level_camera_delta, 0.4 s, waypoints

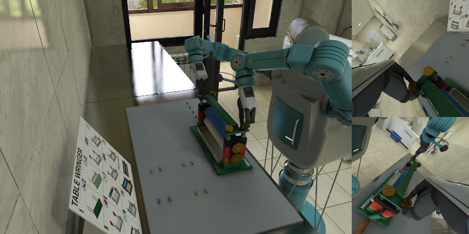R 106 499 1081, 0 100 1, 16 1 -99, 12, tips 15 29 124, 16 67 125, 6 43 69. L 240 500 806, 1 100 0, -16 0 99, 12, tips 16 -28 124, 15 -67 125, 6 -44 72. Base. Camera 713, -1 50 87, 100 2 0

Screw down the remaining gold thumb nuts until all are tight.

R500500500499600500488t502516495i502485496m500500496 L501500499500601500488t501483494i502516496m500500496 B500500500
